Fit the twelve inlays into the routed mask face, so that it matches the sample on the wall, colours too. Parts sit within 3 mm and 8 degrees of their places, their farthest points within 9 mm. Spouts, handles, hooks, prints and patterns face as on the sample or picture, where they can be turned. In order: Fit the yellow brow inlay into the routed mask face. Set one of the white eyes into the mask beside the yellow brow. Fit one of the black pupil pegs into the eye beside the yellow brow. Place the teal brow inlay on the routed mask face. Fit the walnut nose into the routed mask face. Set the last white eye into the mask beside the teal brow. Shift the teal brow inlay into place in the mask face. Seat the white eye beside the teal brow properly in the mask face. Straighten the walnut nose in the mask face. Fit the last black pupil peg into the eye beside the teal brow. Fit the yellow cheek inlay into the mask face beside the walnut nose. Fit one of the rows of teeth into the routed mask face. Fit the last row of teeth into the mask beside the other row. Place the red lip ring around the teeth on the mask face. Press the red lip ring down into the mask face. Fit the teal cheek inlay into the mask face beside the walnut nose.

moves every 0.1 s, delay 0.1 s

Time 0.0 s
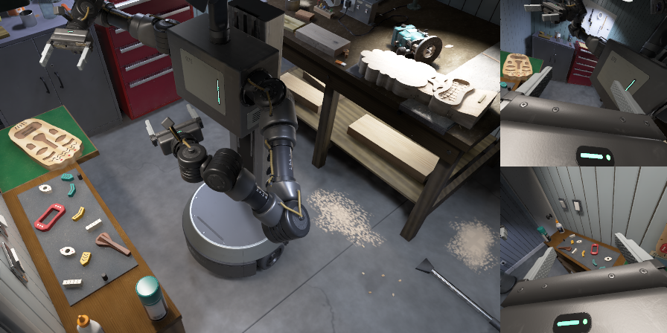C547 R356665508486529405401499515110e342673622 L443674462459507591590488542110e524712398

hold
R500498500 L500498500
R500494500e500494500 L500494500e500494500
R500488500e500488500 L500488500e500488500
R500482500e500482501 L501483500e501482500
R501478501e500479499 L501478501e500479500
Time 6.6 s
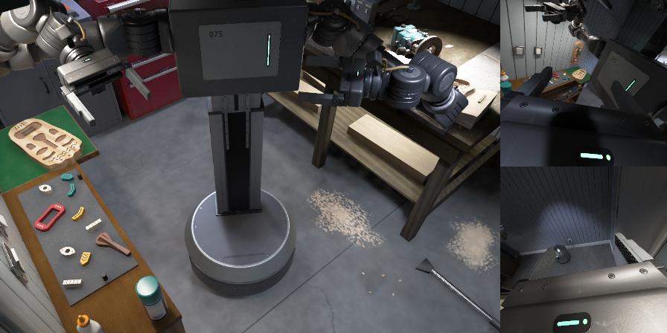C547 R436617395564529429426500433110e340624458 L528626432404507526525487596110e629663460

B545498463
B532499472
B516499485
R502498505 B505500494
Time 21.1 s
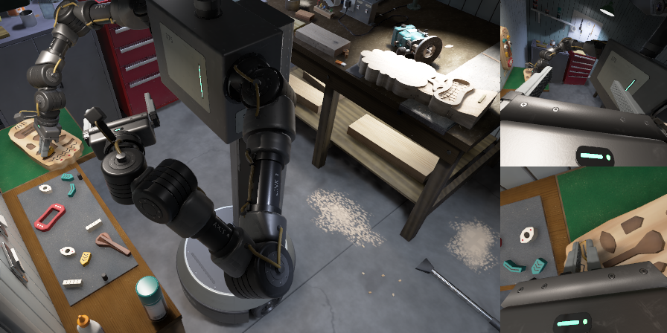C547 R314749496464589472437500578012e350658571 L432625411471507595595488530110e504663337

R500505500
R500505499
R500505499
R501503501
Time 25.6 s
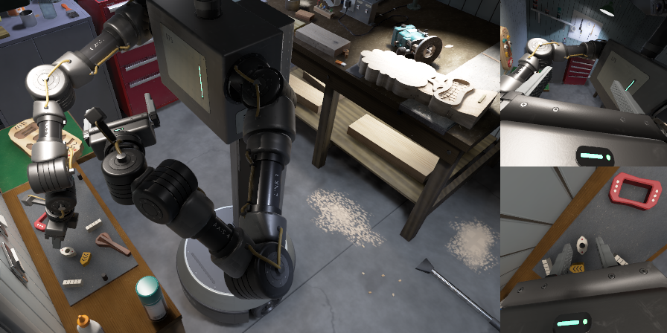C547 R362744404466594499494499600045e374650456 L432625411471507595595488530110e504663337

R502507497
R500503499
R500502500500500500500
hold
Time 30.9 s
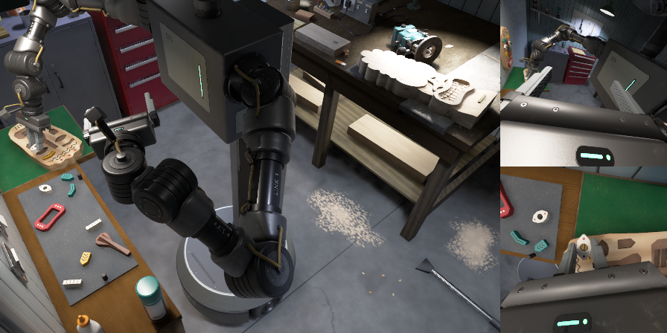C547 R312740496484594470411500546027e342637563 L432625411471507595595488530110e504663337

R492521517500495500500
R495518509500497500500
R498514504
R499509502500499501500
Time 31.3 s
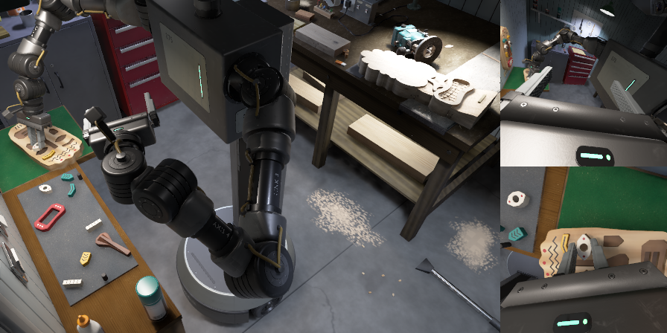C547 R308748504487594468408500539027e344642566 L432625411471507595595488530110e504663337

hold
hold
R500500500
hold
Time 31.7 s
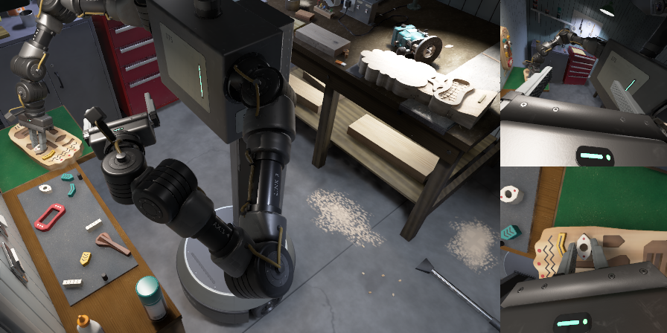C547 R308750505487594468407500538027e344643565 L432625411471507595595488530110e504663337

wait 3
R500501500
R500502499
R500503499
R500504498
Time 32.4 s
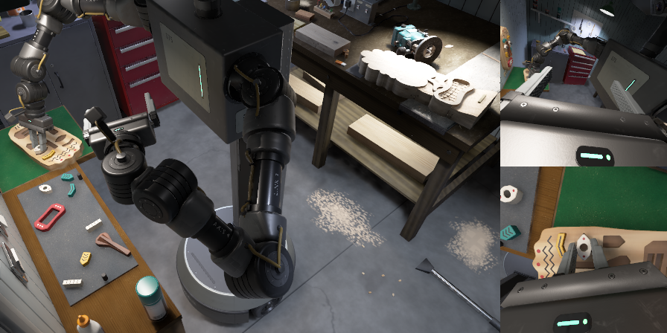C547 R307751505487594468408500538027e343643565 L432625411471507595595488530110e504663337

R501504500
R502503502
hold
R500502500
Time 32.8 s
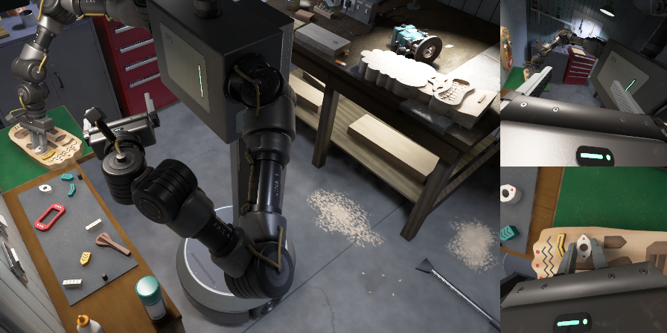C547 R308752505486594468408500538027e343644565 L432625411471507595595488530110e504663337

R500503499
R500505500
R500507500
R500510500
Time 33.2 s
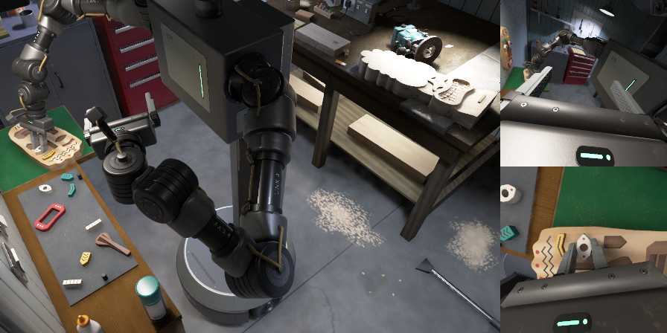C547 R308752505486594468408499538027e343644565 L433625411471507595595488530110e504663337

R500510500
hold
R500506500
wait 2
R500503500500499499510
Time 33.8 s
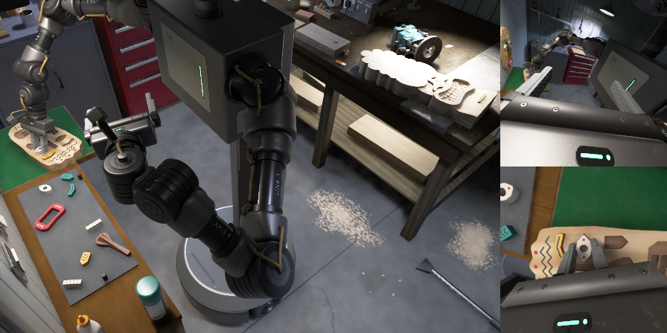C547 R308753505486594468408499538027e343645564 L433625411471507595595488530110e504663337

R500500500
hold
R500498500
R500491500500501500500
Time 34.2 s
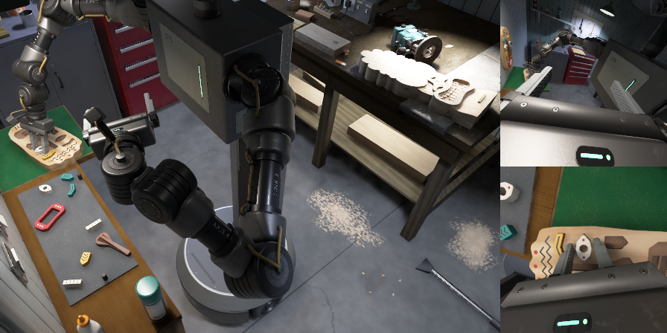C547 R308753505487594468407500538037e343645564 L432625411471507595595488530110e504663337

R500485500500503500500
R499483499500507500500
R499485499499512501500
R499489499499517501500
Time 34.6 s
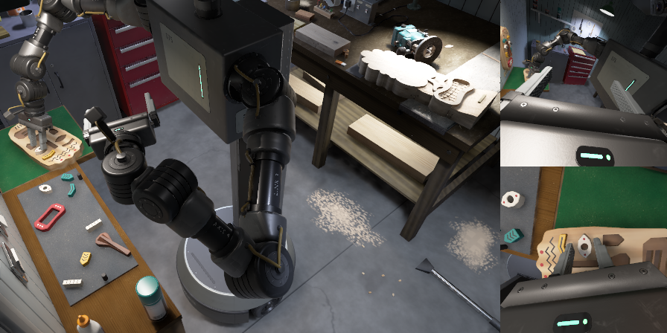C547 R307748504485594469410500544037e344643566 L432625411471507595595488530110e504663337

R499493500498520501485
R499495500498521501500
R499497501499520501500
R499497500499520501500
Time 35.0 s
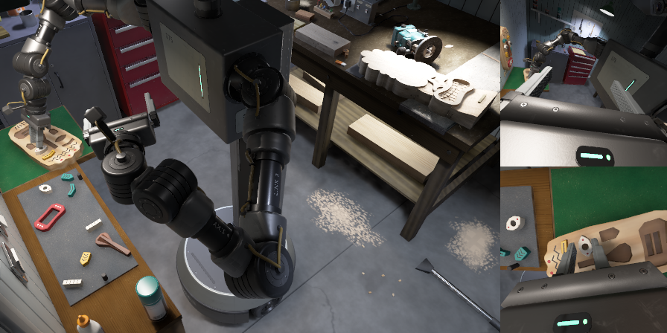C547 R307745505475593472425500566023e345642569 L432625411471507595595488530110e504663337

R498498500499521502500e498499496
R499498500499521502500
R499498500499520502500
R499498500499520502500
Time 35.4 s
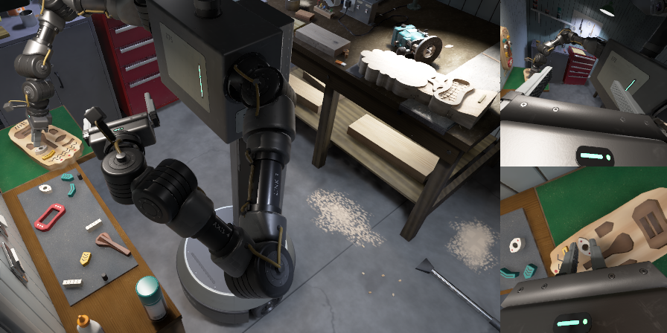C547 R306744505466592479447500585022e344642568 L432625411471507595595488530110e504663337

R499499501499521502500
R500500501499521502500
R500500501500520502500
R499499501500520502500
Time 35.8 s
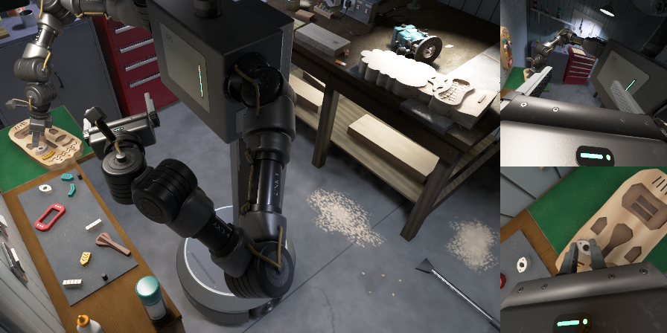C547 R306744505459590488473500596022e343644564 L432625411471507595595488530110e504663337

R499499501500520502500
R499499501500520502500
R500500502500519502500e494502479
R500500501500518502500
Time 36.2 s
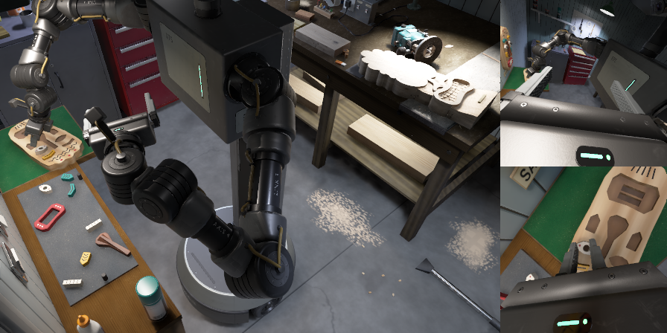C547 R306744505455589500500500600022e341645558 L432625411471507595595488530110e504663337

R501500501500517502500
R501501502501517501500
R501501502501518501500
R501501501501518502500
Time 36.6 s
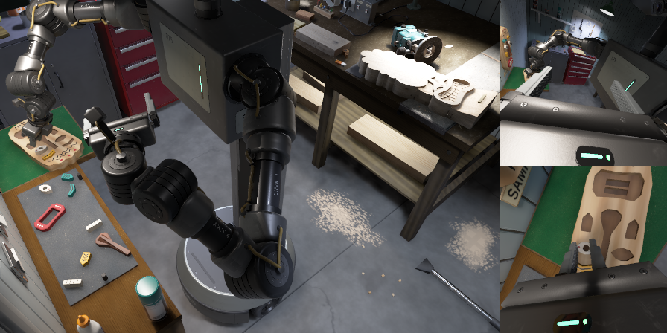C547 R306744506454588511524500597022e339647550 L432625411471507595595488530110e504663337

R501502501501518502500
R501504501501516501500
R501504501501515501500
R501505501501511501500
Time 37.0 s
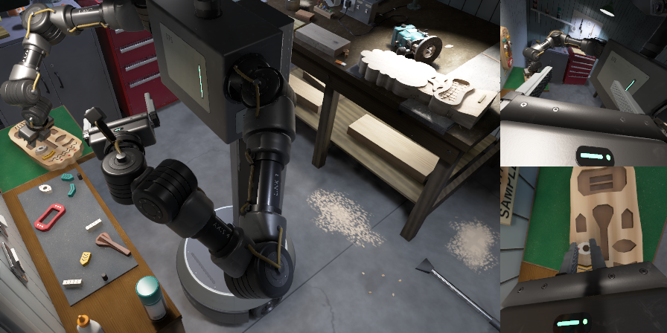C547 R306745507457587523546500589022e338649541 L432625411471507595595488530110e504663337

R500507501500508501500
R500507501500505500500
R501505501500503500500
hold
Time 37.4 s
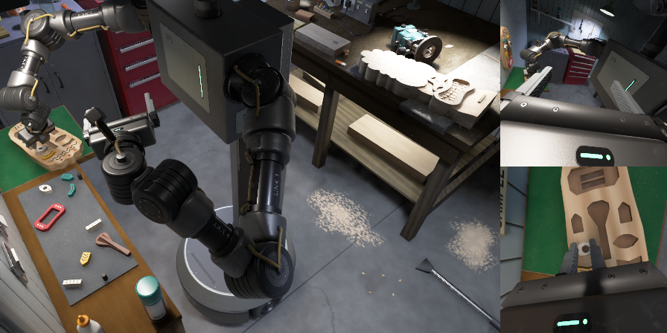C547 R306747507459587528556500583022e338652537 L432625411471507595595488530110e504663337

R500501500
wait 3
R500501500
R500503500
R500505500
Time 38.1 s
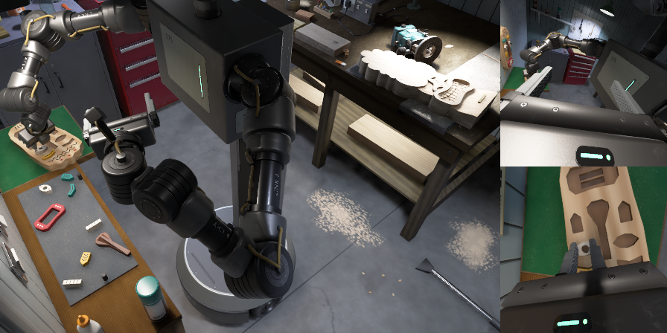C547 R306748507459587528556500583022e338652536 L432625411471507595595488530110e504663337

R501505500
R501505500
R501505500
R501506500
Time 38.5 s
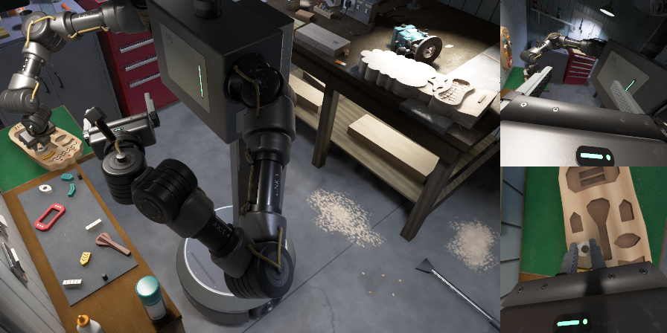C547 R306749507458587528556500583022e339653536 L432625411471507595595488530110e504663337

R501507501
R501508501
R501509501
R501510501
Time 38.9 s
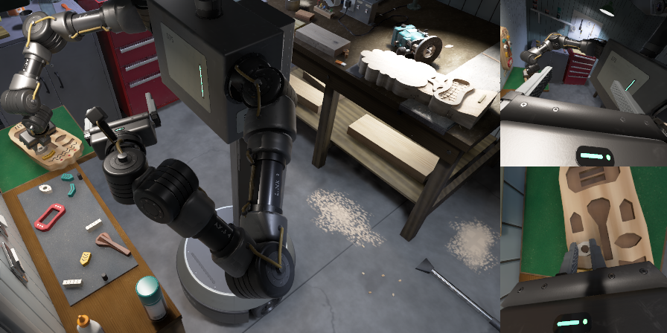C547 R306750507457586528556501583022e339654536 L433625411471507595595488530110e504663337

R501512501
R501513501
R501514501
R501515501
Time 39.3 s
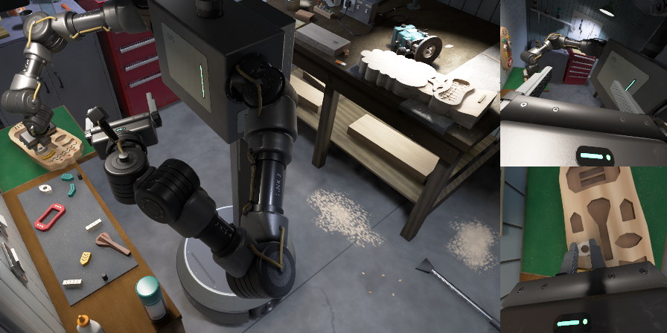C547 R306750507456586527556502583022e339654536 L433625411471507595595488530110e504663337

R497503500500500499500
hold
hold
R501499501500500500500
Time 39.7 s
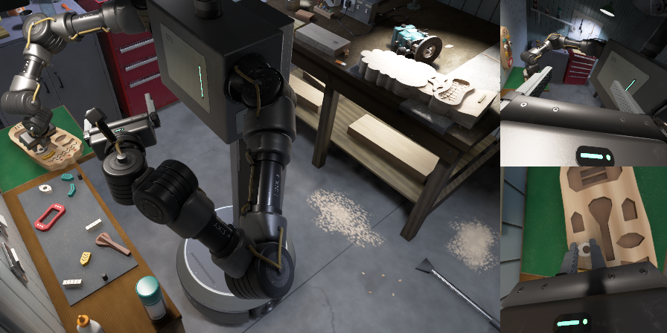C547 R305751506457586527556502583022e339654536 L432626411470507595595488530110e504663337

hold
R501499500
R500501500
R502503501501500498500
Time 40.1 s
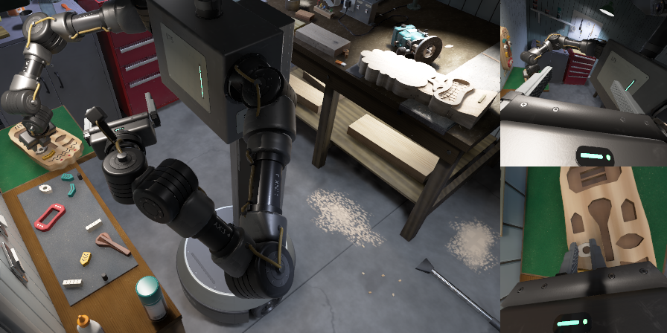C547 R306750507456586527556502583022e339654536 L433625411471507595595488530110e504663337

R504503501
R503503500501500498500
R502504500
R501505500
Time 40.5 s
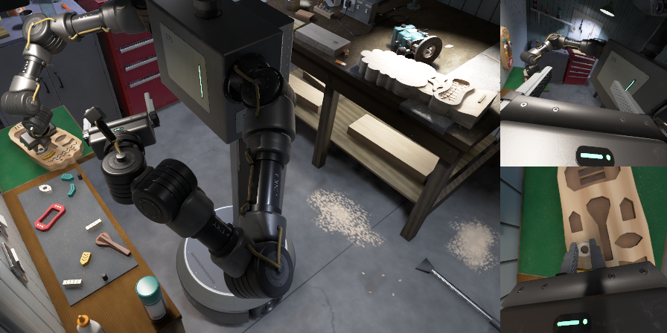C547 R306751507458586528556500583022e339654536 L432625411471507595595488530110e504663337

R501506500
R501508500
R501509500
R501510500
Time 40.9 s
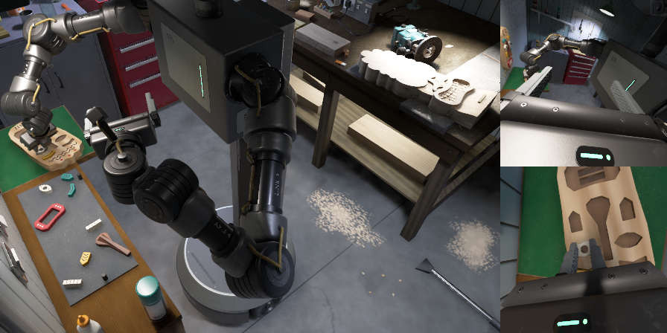C547 R306751507458586529556500583022e339655535 L433625411471507595595488530110e504663337

R501512500
R501513501
R500514501
R500516501499499498500
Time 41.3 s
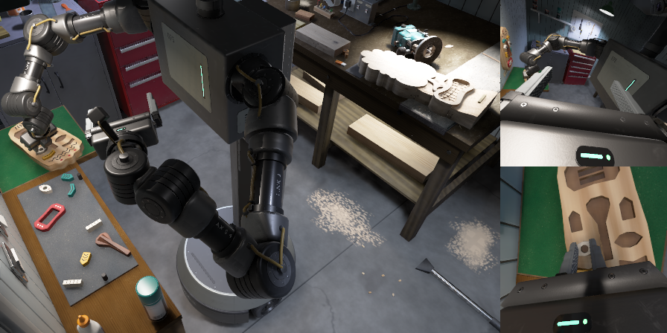C547 R307751507457586529557500582022e339655535 L433625411471507595595488530110e504663337

R500517501
hold
hold
R500508501
R500500501
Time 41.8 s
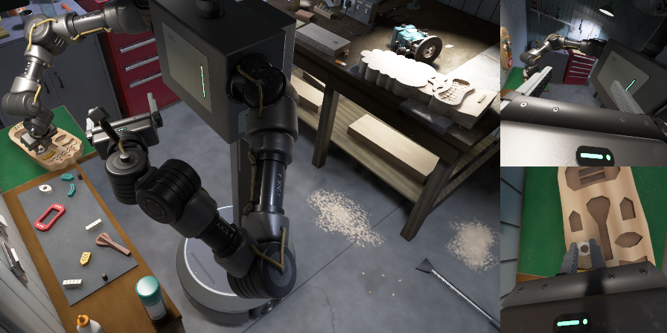C547 R307751507457586529556500583022e339655535 L434625411470507595595488530110e504663337

R500498501
R500497501
R501491500
R502483498e497486499
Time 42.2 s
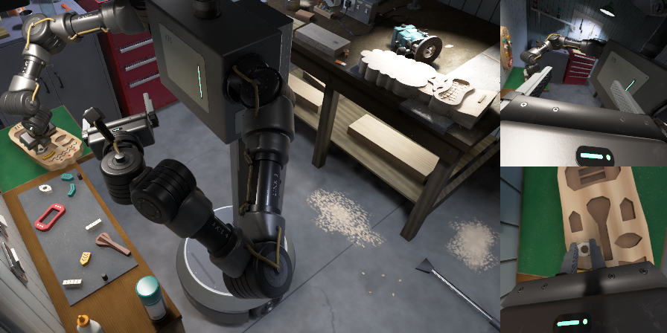C547 R306751507459587528556500583022e339654536 L432625411471507595595488530110e504663337

R505475491500497500500e494473493
R511471483500494500500e493466486
R520474469500489500500e495469473
R528480459500485500508e497472463
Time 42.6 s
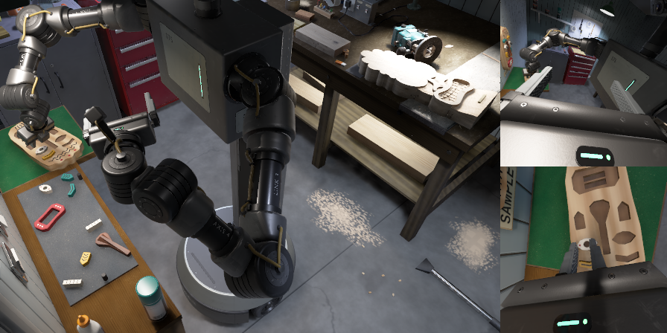C547 R309742504457587526552500585022e337645534 L432625411471507595595488530110e504663337

R532487452501482500500e499480457
R533491451501482500500e502489457
R534495450500482500500e506494455
R534497450500482499500e509491452
